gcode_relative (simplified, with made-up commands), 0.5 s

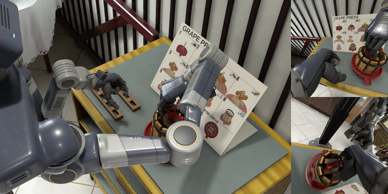R 487 -140 201, 0 0 -100, -88 47 0, 35, tips 15 12 124, 15 81 125, 6 44 74, -10 41 66, -21 39 60. L 374 -3 205, 25 -43 -87, -87 -50 0, 33, tips 15 -14 124, 15 -80 125, 6 -44 74, -9 -40 66, -21 -39 59. Base. Camera -27 -725 1143, 38 55 -75, 82 -57 0

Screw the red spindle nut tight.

T1 G91 G1 X-0.1 Y0.0 Z-6.4 A-0.1 B-0.1 C-32.3 S35.2
T2 G91 G1 X0.2 Y0.0 Z-0.1 A0.0 B0.0 C0.0 S33.2
